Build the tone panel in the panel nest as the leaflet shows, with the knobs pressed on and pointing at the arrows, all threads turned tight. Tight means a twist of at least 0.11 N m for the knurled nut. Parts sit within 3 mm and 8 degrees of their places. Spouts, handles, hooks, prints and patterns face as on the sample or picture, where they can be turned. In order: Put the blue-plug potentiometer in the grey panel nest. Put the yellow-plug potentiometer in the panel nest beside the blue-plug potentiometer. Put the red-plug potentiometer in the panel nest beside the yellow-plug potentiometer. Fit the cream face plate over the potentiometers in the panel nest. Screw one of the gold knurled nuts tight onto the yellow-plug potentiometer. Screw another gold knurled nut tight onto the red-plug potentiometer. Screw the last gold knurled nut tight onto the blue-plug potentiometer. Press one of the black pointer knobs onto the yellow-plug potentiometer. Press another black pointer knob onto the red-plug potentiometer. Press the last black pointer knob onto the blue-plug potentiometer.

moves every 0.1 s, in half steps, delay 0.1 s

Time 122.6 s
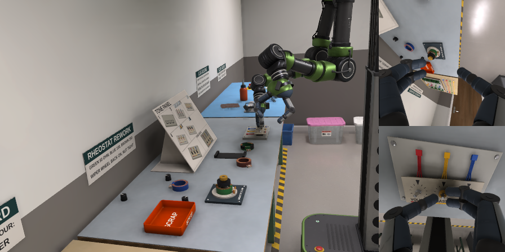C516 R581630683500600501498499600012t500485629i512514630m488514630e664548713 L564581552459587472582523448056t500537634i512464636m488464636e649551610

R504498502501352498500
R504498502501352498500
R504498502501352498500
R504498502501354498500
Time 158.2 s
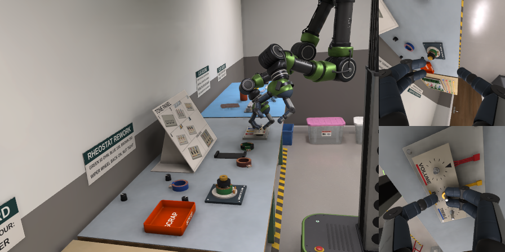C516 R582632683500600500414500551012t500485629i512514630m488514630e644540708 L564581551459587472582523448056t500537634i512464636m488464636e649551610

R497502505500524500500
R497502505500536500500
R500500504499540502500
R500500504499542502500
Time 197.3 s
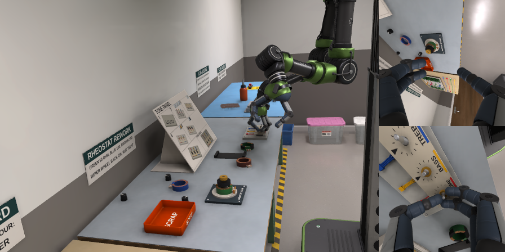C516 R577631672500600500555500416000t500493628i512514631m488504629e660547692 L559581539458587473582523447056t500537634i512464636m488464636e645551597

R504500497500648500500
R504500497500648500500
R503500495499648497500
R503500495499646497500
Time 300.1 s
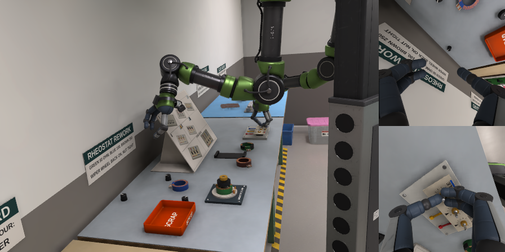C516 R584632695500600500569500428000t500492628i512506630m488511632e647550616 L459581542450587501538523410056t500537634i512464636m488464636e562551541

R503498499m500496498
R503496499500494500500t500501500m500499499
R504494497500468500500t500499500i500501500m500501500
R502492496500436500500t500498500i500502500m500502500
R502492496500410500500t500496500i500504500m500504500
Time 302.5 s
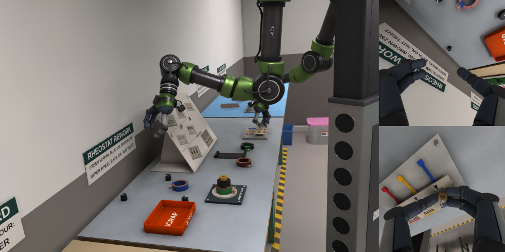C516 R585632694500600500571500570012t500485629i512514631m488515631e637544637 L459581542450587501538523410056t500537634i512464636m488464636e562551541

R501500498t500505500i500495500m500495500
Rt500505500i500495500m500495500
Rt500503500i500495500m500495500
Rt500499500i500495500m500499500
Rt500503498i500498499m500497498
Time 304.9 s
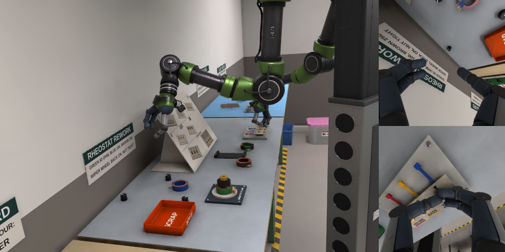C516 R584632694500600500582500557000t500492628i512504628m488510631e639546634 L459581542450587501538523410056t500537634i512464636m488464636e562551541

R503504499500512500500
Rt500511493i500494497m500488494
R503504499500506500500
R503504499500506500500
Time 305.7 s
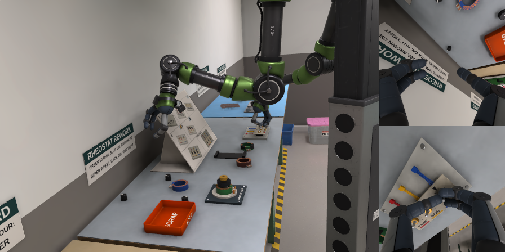C516 R584632694500600500588500548000t500493628i512504628m488510631e640546632 L459581542450587501538523410056t500537634i512464636m488464636e562551541

R503504499500506500500
R503504499500506500500
R503504499500508500500
R503504499500508500500
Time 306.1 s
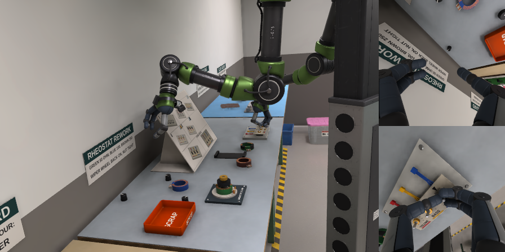C516 R584632694500600500589500545000t500493628i512504628m488510631e640547632 L459581542450587501538523410056t500537634i512464636m488464636e562551541

R503504499502508501500
R503504499500508500500
hold
R503504499500506500500
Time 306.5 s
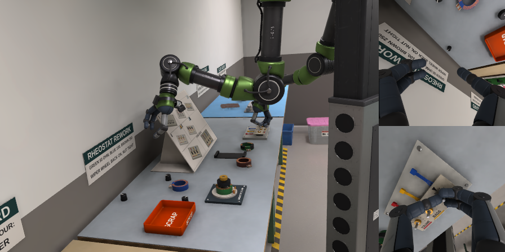C516 R584632694500600500591500541000t500493628i512504628m488510631e640547631 L459581542450587501538523410056t500537634i512464636m488464636e562551541

R503504499500508500500
R503504499500512500500
R503504499500516500500
R503504499500518500500
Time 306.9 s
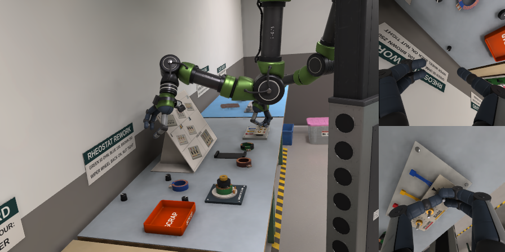C516 R584632694500600500593500538000t500493628i512504628m488510631e641547630 L459581542450587501538523410056t500537634i512464636m488464636e562551541

R503504499500518500500
R503504499500518500500
R503504499502518501500
R503504499502516501500
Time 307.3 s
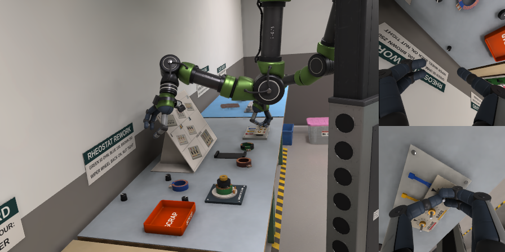C516 R584632694500600500596500529000t500493628i512504628m488510631e642548629 L459581542450587501538523410056t500537634i512464636m488464636e562551541

R503504499500512500500
R503504499500508500500
R503504499500508500500
hold
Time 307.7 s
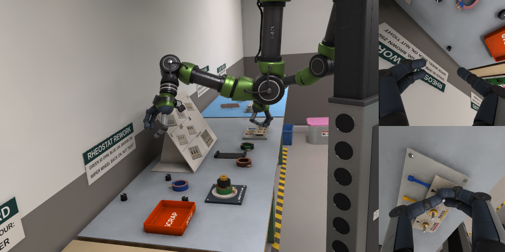C516 R584632694500600500598500521000t500493628i512504628m488510631e642548627 L459581542450587501538523410056t500537634i512464636m488464636e562551541

R503504499500508500500
R503504499500512500500
R503504499500516500500
R503504499500518500500
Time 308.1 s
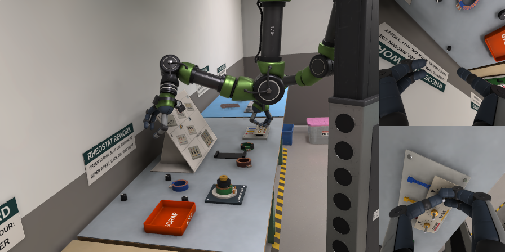C516 R584632694500600500598500517000t500493628i512504628m488510631e643548627 L459581542450587501538523410056t500537634i512464636m488464636e562551541

R503504499500518500500
R503504499500514500500
R503504499500512500500
R503504499500508500500
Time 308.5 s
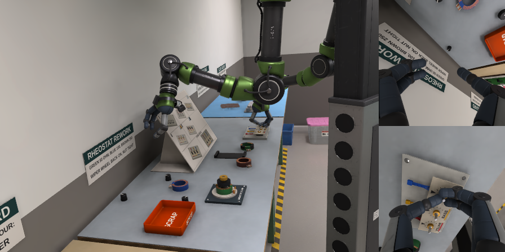C516 R584632695500600500600500508000t500493628i512504628m488510631e643548625 L459581542450587501538523410056t500537634i512464636m488464636e562551541

R503504499500508500500
R503504499500508500500
R503504499500508500500
R503504499500508500500
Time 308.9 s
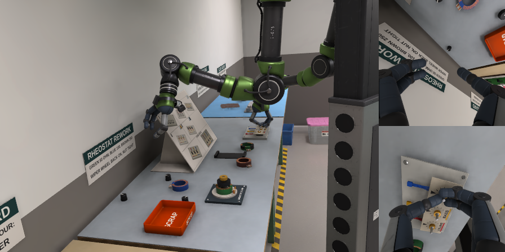C516 R584632695500600500600500504000t500493628i512504628m488510631e643549625 L459581542450587501538523410056t500537634i512464636m488464636e562551541

hold
R503504499500506500500
R503504499500508500500
R503504499500508500500
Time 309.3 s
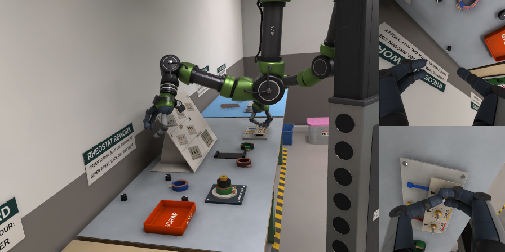C516 R584632695500600500600500501000t500493628i512504628m488510631e644549624 L459581542450587501538523410056t500537634i512464636m488464636e562551541

R503504499502508501500
R503504499500508500500
R503504499500508500500
R503504499500508500500
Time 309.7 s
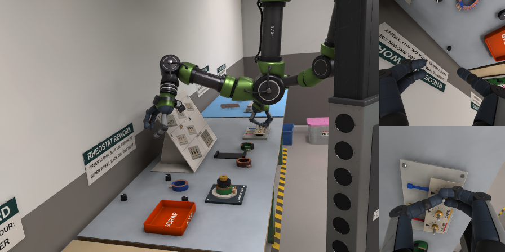C516 R584632695500600500600500496000t500493628i512504628m488510631e644549623 L459581542450587501538523410056t500537634i512464636m488464636e562551541

hold
R503504499500506500500
R503504499500508500500
R503500499500500500500
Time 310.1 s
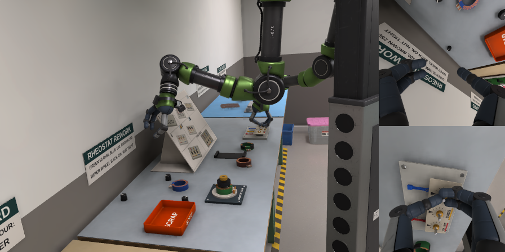C516 R584632695500600500600500494000t500493628i512504628m488510631e644549623 L459581542450587501538523410056t500537634i512464636m488464636e562551541

hold
hold
hold
hold
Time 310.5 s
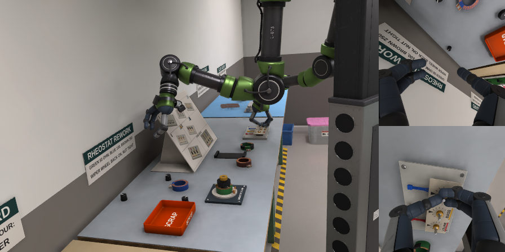C516 R584632695500600500600500494000t500493628i512504628m488510631e644549623 L459581542450587501538523410056t500537634i512464636m488464636e562551541

hold
Rt500508495i500497498m500491495
Rt500498499i500505501m500499498
Rt500492501i500510502m500504499
Rt500491502i500512502
Rt500491503i500513504m500505500
R503498499t500496502i500513504
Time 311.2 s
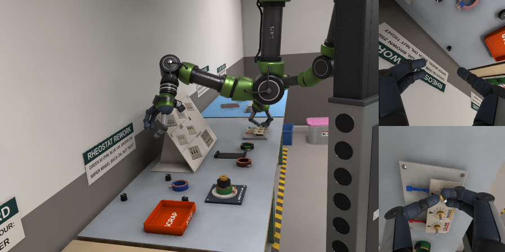C516 R584632695500600500600500494007t500486628i512509628m488513630e644549623 L459581542450587501538523410056t500537634i512464636m488464636e562551541

Ri500510503
Ri500502501m500501500
Rt500501500i500497500m500499500
R500500500500502500500
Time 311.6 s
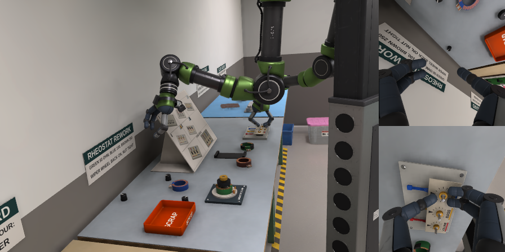C516 R584632695500600500600500493017t500483630i512518631m488516630e644549623 L459581542450587501538523410056t500537634i512464636m488464636e562551541

R500500500500512500500
R501500498500524500500
R503498499500534500500i500499500
R503498499500538500500
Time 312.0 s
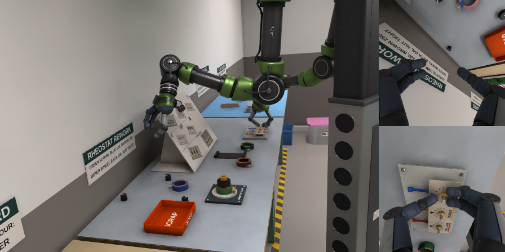C516 R584632695500600500599500485013t500484630i512515631m488515630e645549622 L459581542450587501538523410056t500537634i512464636m488464636e562551541

R503498499502540501500t500501500
R500498500502538501500
R501500498502526501500
hold
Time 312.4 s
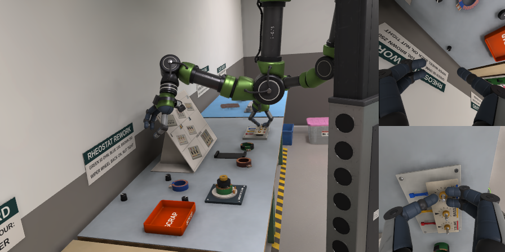C516 R584632695500600500593500463012t500485630i512514631m488514630e646550619 L459581542450587501538523410056t500537634i512464636m488464636e562551541

R503500499500504500500
Rt500499500
hold
R500498500 Lt500501501i500499501
Lt500507505i500494505m500494504
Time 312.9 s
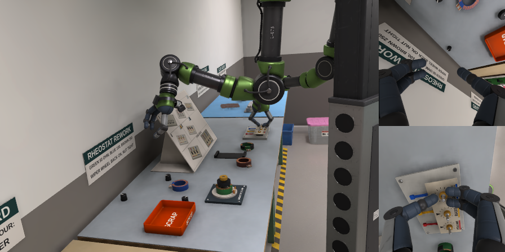C516 R584632695500600500592500460013t500485630i512514631m488514630e646550619 L459581542450587501538523410056t500537634i512464636m488464636e562551541

Lt500519511i500482510m500482510
Lt500528510i500470510m500470510
Lt500527506i500472506m500472506
Li500484502m500484502
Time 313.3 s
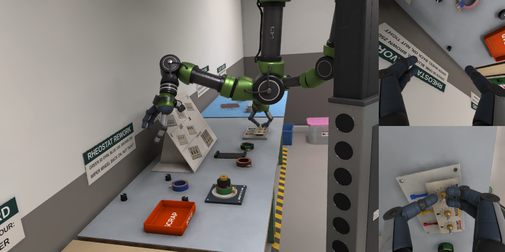C516 R584632695500600500592500460013t500484630i512514631m488514630e646550619 L459581542450587501538523410103t500560646i512440647m488440647e562551541

Lt500511500i500491500m500491500
Lt500505499
hold
R503494499 L502500501498502499500t500495500i500505500m500505500
R505472498502500501500 L504510504494514499500t500488500i500512500m500512500
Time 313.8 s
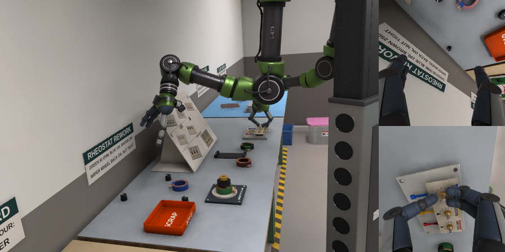C516 R584632695500600500592500460013t500484630i512514631m488514630e646550619 L459581542450587501538523410126t500575646i512426647m488426647e562551541

R518450500507500504500 L505520512487526498500t500488500
R552434504522498509500 L506536519479544498500t500489499i500509499m500510499
R590428508539498515500 L507544526471556499500t500489499i500510499m500510499
R624432511548498520500 L509552531469568500500t500489500i500510500m500511500
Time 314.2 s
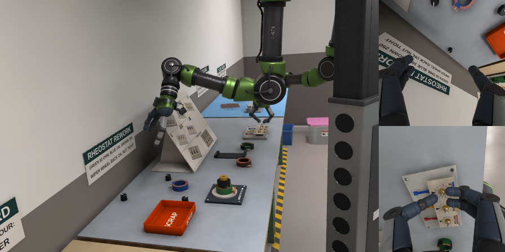C516 R588624696497600507592506461013t500484630i512514631m488514630e652551610 L459586544452588502522514404103t500560645i512440647m488440647e566551540

R640434515551498519500 L511556532467572499500t500488500i500511500m500512500
R645438519546500512500 L511558532467574499500t500487500i500512500m500512500
R645440524538500504500 L508560533465574498500t500488500i500511500m500512500
R641440527529500497500 L507562535466576496500t500488500i500512500m500512500
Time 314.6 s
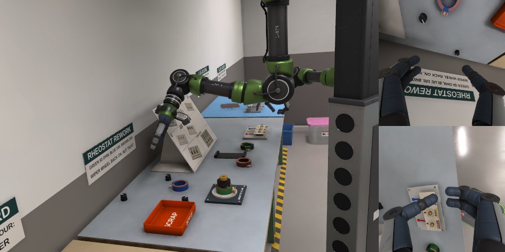C516 R608614699486594531591524466013t500484630i512514631m488514630e658550595 L461594549454589504486497401078t500547645i512451647m488453647e571551539

R641438527521502490500 L506562537467576494500t500488500i500512500m500512500
R643438523512502486500 L507560535469574491500t500488500i500512500m500512500
R644438521507504481500 L505560534469574486500t500488500i500512500m500512500
R644438517504506479500 L503556533471574481500t500495500i500512500m500510500
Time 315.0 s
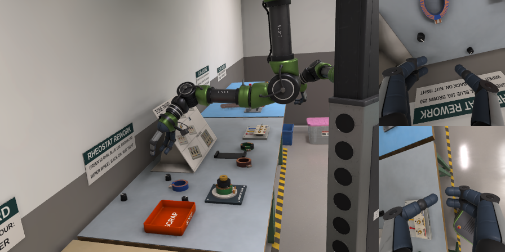C516 R632603704489589544591526469013t500484630i512514631m488514630e654549588 L462605556460591506444480419049t500533645i512465647m488467647e575550537

R645436515504506479500 L502556532473574478500t500495500i500506500m500505500
R643436514503506481500 L501556530477572470500t500499500i500501500m500501500
R641436513501506480500 L501556530479570467500t500495499i500502499m500503499
R632440513501506480500 L499552529481564466500t500499500i500501500m500501500
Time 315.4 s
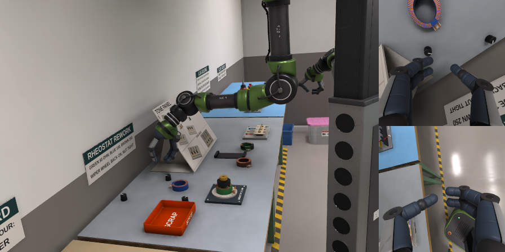C516 R656592707500588547593517467013t500484630i512514631m488514630e650550592 L462615561475597504413480455033t500525645i512475647m488475647e572551538

R620448511502506483500 L501548525487556469500t500496499i500504499m500504499
R595458508503504486500 L501538521491544473500t500493498i500507499m500506499
R568472503 L502528514496532482500t500501500i500501500m500500501
R538484501501502494500 L501514507498518490500t500503501m500498501
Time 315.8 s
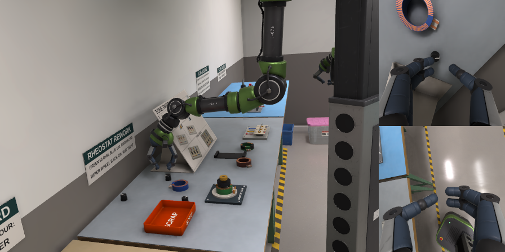C516 R677583710510587548593509465013t500484630i512514631m488514630e650551600 L462624566495600501401495488026t500521644i512478646m488479646e563551541

hold
L501500498
R501498498
hold
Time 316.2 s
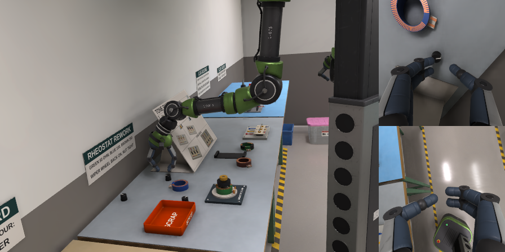C516 R681581710513586549593507464013t500484630i512514631m488514630e651551602 L462626567499600500400499496029t500524645i512478646m488477647e560551542

hold
L502496496
L509484491500502500500
L517476484
L518488487500506500500
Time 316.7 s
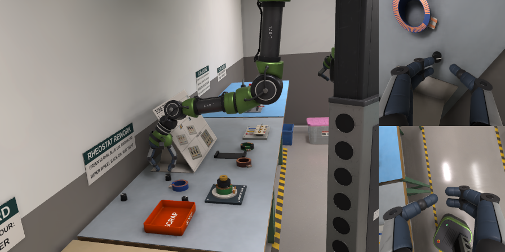C516 R681581710513586549593507464013t500484630i512514631m488514630e651551602 L463625567500600500400500497029t500524645i512478646m488477647e561551542

L515510492500506500500
L510518498
L504514500
hold
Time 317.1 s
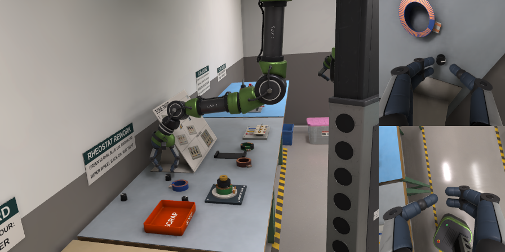C516 R681581710513586549593507464013t500484630i512514631m488514630e651551602 L465626566500600500400500499029t500524645i512477646m488477647e564551541

hold
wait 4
L499498497
hold
hold
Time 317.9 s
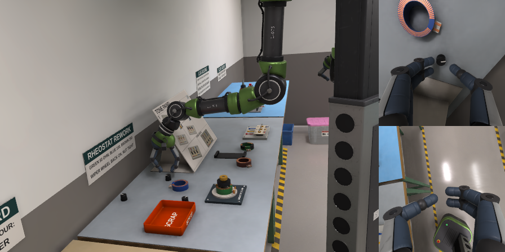C516 R681581710513586549593507464013t500484630i512514631m488514630e651551602 L465626566500600500400500499029t500524645i512477646m488477647e564551541

hold
L503510499500502500500
L504520500
L504530500
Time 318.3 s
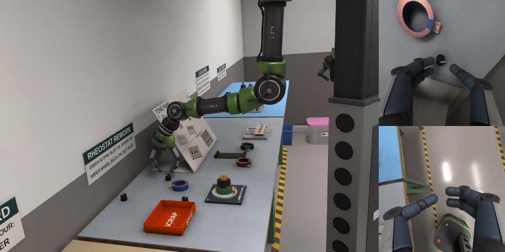C516 R681581710513586549593507464013t500484630i512514631m488514630e651551602 L465627566500600500400500500029t500524645i512477646m488477647e563551541

L503532499
L503532499
L501526498
L501516498
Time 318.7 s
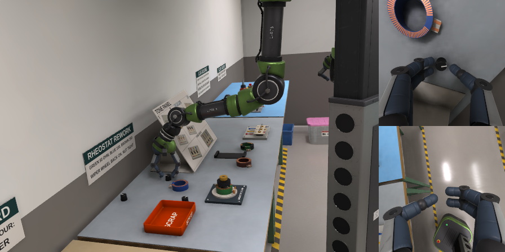C516 R681581710513586549593507464013t500484630i512514631m488514630e651551602 L466633566500600500400500500029t500524645i512477646m488477647e562551541

hold
hold
hold
Lt500496500i500504500m500505500
Lt500495500m500506500
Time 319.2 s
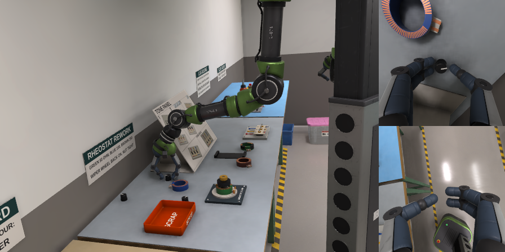C516 R681581710513586549593507464013t500484630i512514631m488514630e651551602 L466634566500600500400500500029t500524645i512478646m488477647e562551541

Li500505500
Lt500495500i500505500m500506500
Lt500495500i500504500m500506500
Lt500495500i500505500m500506500
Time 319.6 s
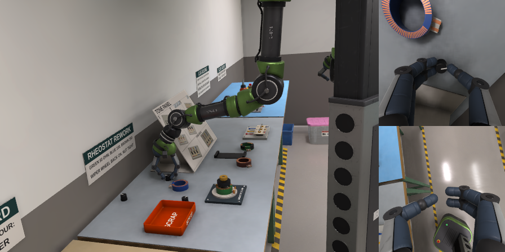C516 R681581710513586549593507464013t500484630i512514631m488514630e651551602 L466634566500600500400500500017t500518645i512483646m488484647e562551541

Lt500498500i500505500m500506500
Lt500496498i500503499m500504498
Lt500487494i500509496m500510495
Lt500479489i500514493m500515492
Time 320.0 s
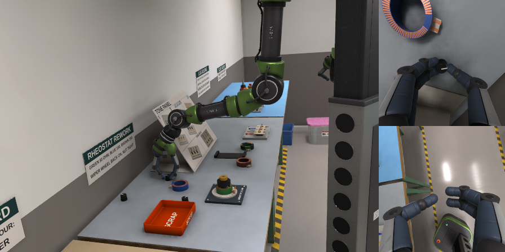C516 R681581710513586549593507464013t500484630i512514631m488514630e651551602 L466634566500600500400500500011t500515645i512486646m488488647e562551541

Lt500478489i500516493m500517492
Lt500480490
Lt500481491i500516493m500517492
hold
L502494496
L504474496
